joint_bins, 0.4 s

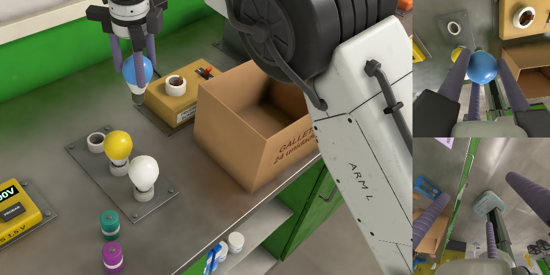R joints 148 -5 -34 86 46 -83 -12, 608 -438 1143, 0 0 -100, 0 -100 0, 116. L joints 136 15 -1 63 20 -87 39, 722 379 1095, -1 -7 -100, 39 -92 6, 58. Torso joints 737. Camera 100 564 1595, 60 -35 -72, -41 -91 10

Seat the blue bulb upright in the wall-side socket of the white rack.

128 128 128 128 128 128 128 255 95 145 125 97 127 131 114 122 128
